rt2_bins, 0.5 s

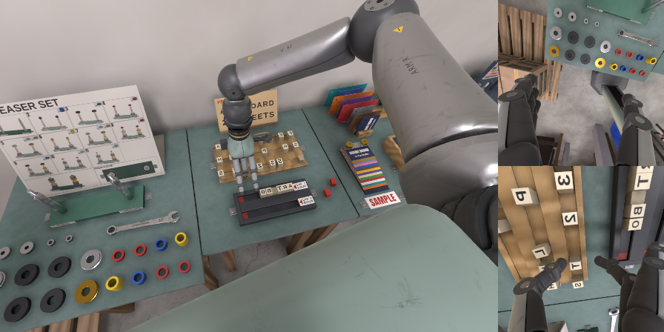R 513 -170 883, -9 0 -100, -98 17 9, 42, tips 0 -31 145, 23 99 133, 0 29 146, -23 101 131. L 348 445 1176, 0 0 -100, 0 -100 0, 126, tips 0 76 145, 23 -74 147, 0 -74 147, -23 -74 147. Base. Head -23 56. Camera 120 -26 1508, 51 -22 -83, -39 -92 0

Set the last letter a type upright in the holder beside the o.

0 207 152 127 128 128 128 169 128 128 128 128 129 127 128 128 128 128 128 128 128 128 128 128 128 128 0 128 128 128 128 128 128 128 128 128 128 128 128 128 128 128 128 128
